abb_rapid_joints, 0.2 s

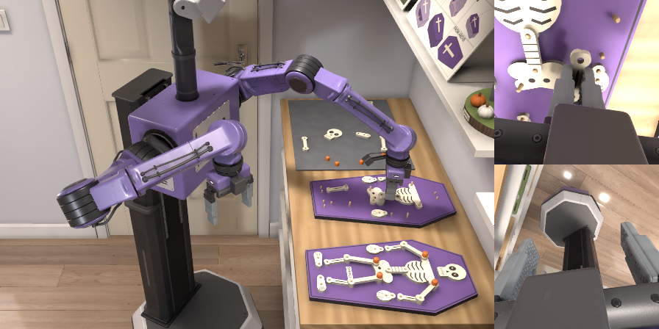R joints 154 73 58 129 76 128 -149, 343 -268 286, 0 0 -100, -38 -93 0, 94. L joints 121 -12 -15 68 41 -68 25, 619 240 73, -1 0 -100, 30 -95 -1, 11. Torso joints 740. Base. Camera 866 -1117 1146, -39 71 -59, 88 48 -1
T_ROB_R: MoveAbsJ [153.9,72.5,57.6,128.6,75.8,128.1,-149.3], vmax, fine, tool0;
T_ROB_R: g_MoveTo 94.0;
T_ROB_L: MoveAbsJ [121.5,-11.8,-15.2,67.7,41.1,-67.6,25.0], vmax, fine, tool0;
T_ROB_L: g_MoveTo 10.7;
Set_torso [739.9];
Set_base [0.0,0.0,0.0];

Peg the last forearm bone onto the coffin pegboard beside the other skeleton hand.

T_ROB_R: MoveAbsJ [154.0,72.6,57.6,128.6,75.9,128.2,-149.4], vmax, fine, tool0;
T_ROB_L: MoveAbsJ [112.6,-10.4,-15.3,51.6,41.0,-74.0,31.3], vmax, fine, tool0;
T_ROB_L: g_MoveTo 0.0;
